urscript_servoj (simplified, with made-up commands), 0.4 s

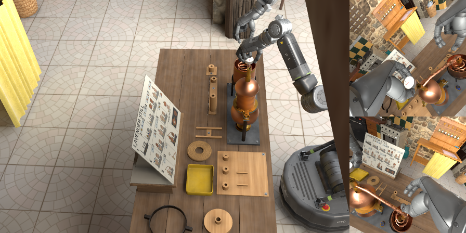R joints 133 53 -107 99 95 -67 62, 527 -216 417, 3 32 -95, 99 -14 -1, 27, tips 15 25 125, 24 68 125, 6 67 125, -10 41 66, -21 39 60. L joints 104 7 -57 72 66 -96 34, 546 -33 458, 1 -1 -100, -91 42 -2, 32, tips 15 -22 124, 24 -69 125, 7 -69 125, -10 -43 56, -22 -42 51. Torso joints 281. Base. Camera 910 1281 1636, -2 -66 -75, -99 9 -5
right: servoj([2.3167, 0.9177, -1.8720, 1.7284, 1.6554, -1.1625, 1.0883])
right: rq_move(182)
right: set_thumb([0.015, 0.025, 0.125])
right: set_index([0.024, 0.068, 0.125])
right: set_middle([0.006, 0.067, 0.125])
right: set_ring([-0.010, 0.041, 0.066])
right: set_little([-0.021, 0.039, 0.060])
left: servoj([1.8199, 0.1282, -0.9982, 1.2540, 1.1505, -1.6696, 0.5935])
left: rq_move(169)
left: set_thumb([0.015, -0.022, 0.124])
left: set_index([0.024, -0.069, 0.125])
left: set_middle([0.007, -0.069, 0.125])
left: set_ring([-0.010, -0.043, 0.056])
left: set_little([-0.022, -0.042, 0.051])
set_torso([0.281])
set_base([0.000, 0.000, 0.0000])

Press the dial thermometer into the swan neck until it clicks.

right: servoj([2.3281, 0.9162, -1.8691, 1.7247, 1.6625, -1.1703, 1.0854])
right: rq_move(183)
right: set_index([0.024, 0.067, 0.125])
right: set_ring([-0.010, 0.041, 0.065])
right: set_little([-0.021, 0.039, 0.059])
left: servoj([1.8127, 0.1329, -1.0176, 1.2917, 1.1544, -1.6599, 0.6288])
left: rq_move(209)
left: set_thumb([0.018, -0.050, 0.115])
left: set_index([0.022, -0.055, 0.121])
left: set_middle([0.006, -0.055, 0.120])
left: set_little([-0.021, -0.042, 0.051])
set_torso([0.276])
set_base([0.000, 0.000, -0.0002])
